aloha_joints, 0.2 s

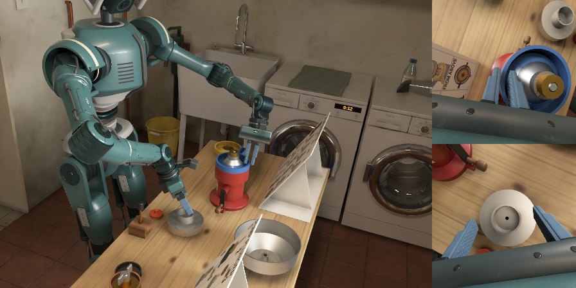R joints 72 46 -117 118 -148 48 61, 384 -125 99, 35 26 -90, 60 -80 1, 90. L joints 58 33 -66 78 -95 72 -45, 524 105 176, 0 -46 -89, -99 -12 6, 13. Torso joints 496. Base. Camera 840 -1184 914, -29 84 -46, 93 36 7
[1.008, 0.571, -1.154, 1.369, -1.664, 1.257, -0.794, 0.12, 1.263, 0.795, -2.047, 2.062, -2.589, 0.836, 1.069, 0.81, 0.496, 0.000, 0.000, 0.000]

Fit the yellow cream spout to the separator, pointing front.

[1.031, 0.612, -1.138, 1.433, -1.650, 1.287, -0.744, 0.12, 1.263, 0.795, -2.047, 2.063, -2.589, 0.836, 1.070, 0.81, 0.496, 0.000, 0.000, 0.000]
